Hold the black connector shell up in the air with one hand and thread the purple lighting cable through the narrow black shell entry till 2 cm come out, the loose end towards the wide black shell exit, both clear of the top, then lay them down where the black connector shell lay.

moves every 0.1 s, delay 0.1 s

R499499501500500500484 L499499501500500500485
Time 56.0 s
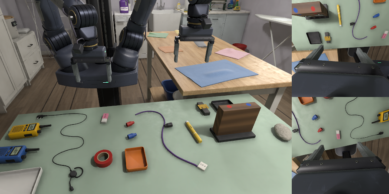C532 R452579407500600500400500498110e398491457 L546563419500600500400500498110e514485488

R504501503500499500500 L496506497500503500500
R512505505500498500467 L491517492500509500470
R519508506500495500500 L487525489500514500500
R522510507500491500475 L487526489500517500474
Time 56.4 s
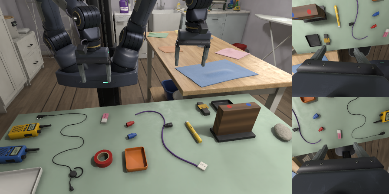C532 R455580408500600500400500496079e400492456 L544567416500600500400500506084e514486486

R522510508500489500500 L488524490499518500500
R522509508500488499481 L488525490499519500485
R521509507499488499500 L488526489500519500500
R520509506499489500481 L488526489500519499484
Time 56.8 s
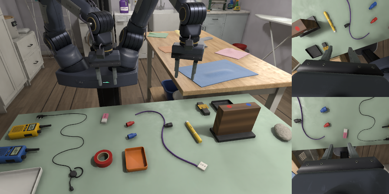C532 R465585411500600500402500480044e406495454 L540579411500600500406500533051e516488480

R522510508500488500500 L488527489499519499500
R522510508500488500500 L488527490499519500500
R521510507500489500500 L488527490500519500500
R522510507500489499500 L489526490500518500500
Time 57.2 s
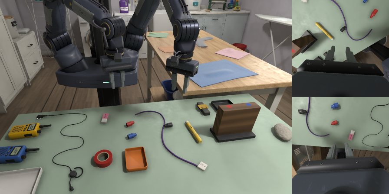C532 R474589414499600500407499463028e412500453 L535591406500600500418500558036e517491473

R521510508500488499500 L489526490500518500500
R520510507500489500500 L490526492499519500500
R519509507500490500500 L490526492499519500500
R517509506500491500500 L492526493500519500500
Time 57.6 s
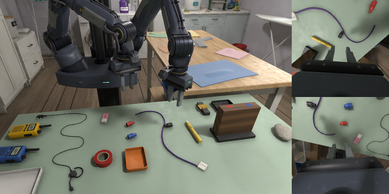C532 R484594416499600500414500449028e419504451 L531602402500600500437500578036e519496465

R515508506499491499500 L493525494500519500500
R514507505499492499500 L494523496499518500500
R512506505500493500500 L495521497499516500500
R510505504500495500500 L497520498500512500500
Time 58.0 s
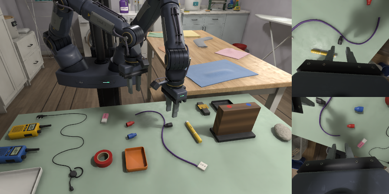C532 R490597418500600500421500438028e424509451 L528613399500600500461500592036e522502459

R506504503500496500500 L498514499500506500500
L499506501
hold
L499499501
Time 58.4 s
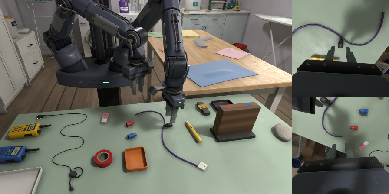C532 R493599419500600500424500435028e427511451 L528618399500600500468500595036e523505455

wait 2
L499498501
R498499502
L498498502
hold
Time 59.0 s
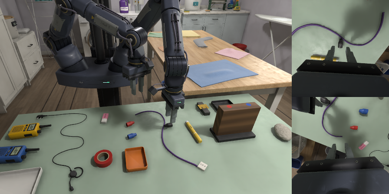C532 R493599419500600500424500435028e427511451 L528618399500600500468500595036e523505455

hold
L500500501500501499492
L501508501
L502517501
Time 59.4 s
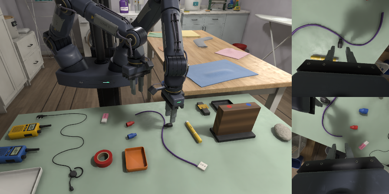C532 R493599419500600500424500435028e427511451 L528618399500600500469500595036e523505455

L502520501
L501517501
L499513501
L499510501
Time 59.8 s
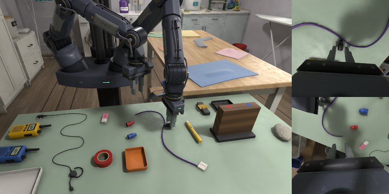C532 R493599419500600500424500435028e427511451 L529626399500600500469500595028e524509452

hold
hold
hold
L499499501500501500472
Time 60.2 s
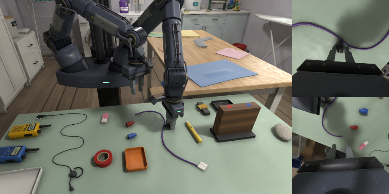C532 R493599419500600500424500435028e427511451 L529628399500600500469500595028e524510451

hold
hold
hold
hold
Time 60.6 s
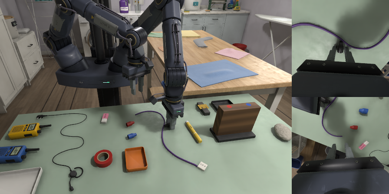C532 R493599419500600500424500435028e427511451 L529629399500600500470500595023e524511451

hold
hold
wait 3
R508503503500495500500 L503483502500498501500
R516507505500490500500 L509466504499496502500
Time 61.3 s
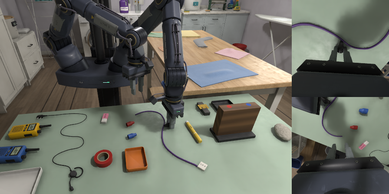C532 R493599419500600500425500434028e427511451 L529628399500600500469500595018e524511451

R520510507500487500500 L518457507498491504500
R518510507499487499500 L526457510497487507500
R517511506499487499500 L533459512496485508500
R516510505500488500500 L536463514496485508500
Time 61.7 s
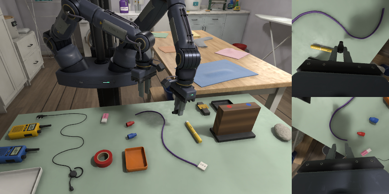C532 R501603422500600500438500422028e432517451 L538611402493600496456501590018e527503462

R516512505500487500500 L539466514496485508500
R515513505500487499500 L540469514496485507500
R513515505500487499500 L539473514495486506500
R511515504500488500500 L534477512495488505500
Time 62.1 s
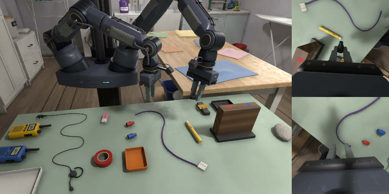C532 R508609423500600500454500411028e438524451 L554597408484598487437500578018e531499474

R508516503500489500500 L530480511496489504500
R506516502500491500500 L527482510497491504500
R503514502499493499500 L522486509497494503500
R502512502499495499500 L517489507498496501500
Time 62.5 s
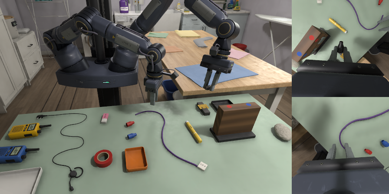C532 R512616424500600500468500405028e442531451 L567589412480596479427500568018e533499479

R501507502 L509493504499498500500
R499502501500499500500 L503497502
hold
hold
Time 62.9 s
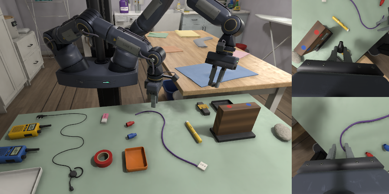C532 R512618425500600500471500404028e443533451 L571587414480595477425500566018e534499480

R499509501500501500500
R499518500500502500500
R498521500
R499517501500501500500
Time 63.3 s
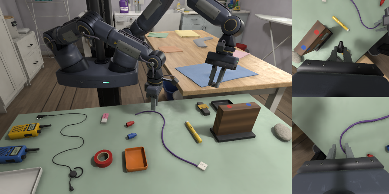C532 R512623425500600500470500405028e443535450 L571587414480595477425500566018e534499480

R499513502
R499509501
hold
hold
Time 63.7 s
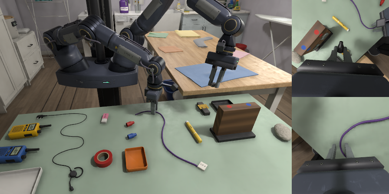C532 R512629425500600500469500405028e444538450 L571587414480595477425500566018e534499480

R499499501500500500472
hold
hold
hold
hold
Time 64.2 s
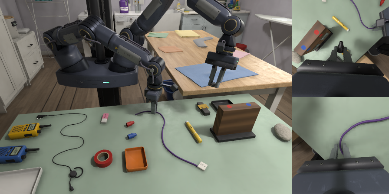C532 R512629425500600500469500405008e444539450 L571587414480595477425500566018e534499480

hold
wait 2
R498489501500505500500 L496496503
R497477501501509500500 L494494505
R495465502504513499500 L492491506
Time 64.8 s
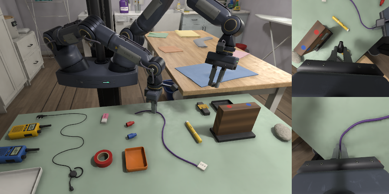C532 R512628425500600500467500406005e444538450 L571587414480595477425500566018e534499481

R492459504506515499500 L491491507500499501500
R490453506508516499500 L489489507499498501500
R490452509510516499500 L489489508499497501500
R489453510511515498500 L488487509498496501500
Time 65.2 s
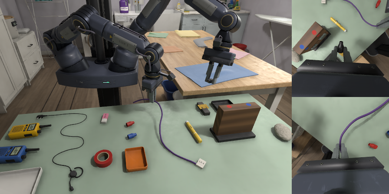C532 R509611426502600508448508415005e439528449 L567584416480595476424500565018e531496484

R489453510512515497500 L487486510498495502500
R489455511512515497500 L487486510497495503500
R491458509511515496500 L487486510497495502500
R494460507511515495500 L487485509497495502500
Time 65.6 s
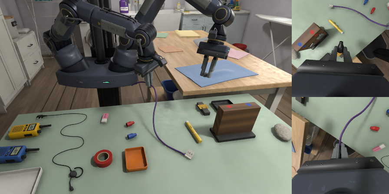C532 R505592430509597523431522431005e430518447 L563578420479594472420500560018e526491489

R496462504511515495500 L486485509498495502500
R500465500511515494500 L486486508498495502500
R503468497510515493500 L487486508497495502500
R506471495509515493500 L488486507497495502500
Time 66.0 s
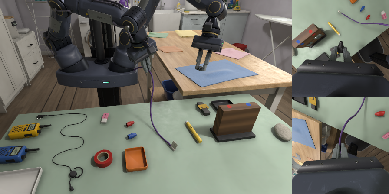C532 R504576431522591535420537452005e421512446 L557573423479592467415500553018e520487495

R508473493508515493500 L488487507497495502500
R511476490507515492500 L489488506498496501500
R513477487507516491500 L489487506498496501500
R515480485507516491500 L489487504497496502500
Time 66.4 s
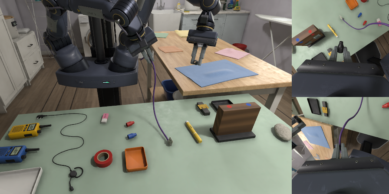C532 R508565428539583539417550476005e416510444 L553568425480590462412500547018e514484500

R517481483507516491500 L489488504497495502500
R518483481506516491500 L490489504498495501500
R518484480505516490500 L490489503498496501500
R518484480504516490500 L491489501497496501500
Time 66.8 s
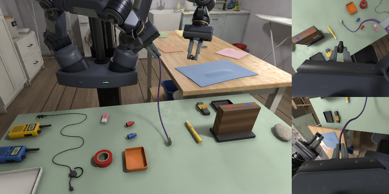C532 R515557420558574535421561501005e415511442 L548563427481588457409500541018e509482504

R517484479503516491500 L492489501497496501500
R517485478503517491500 L492489500497496501500
R516486477503517490500 L493491499498496501500
R515486475502518490500 L493492498498496501500
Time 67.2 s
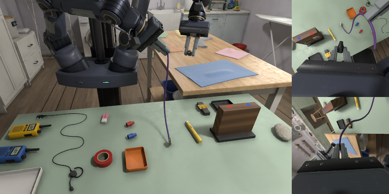C532 R523551411574563524433571522005e414512441 L545559427482586453406500535018e505481508

R515486475501517491500 L494492498497496501500
R514488477501516492500 L495492498498497501500
R512490478500515493500 L496493497499498500500
R510491480500513494500 L497495496499499500500
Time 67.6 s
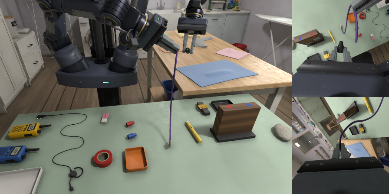C532 R530546401585552506450577539005e415512441 L543556425483584449405499530018e502480510

R508493485500510495500 L497496497499499500500
R504496492 L498497498
R500498498499502499500
hold
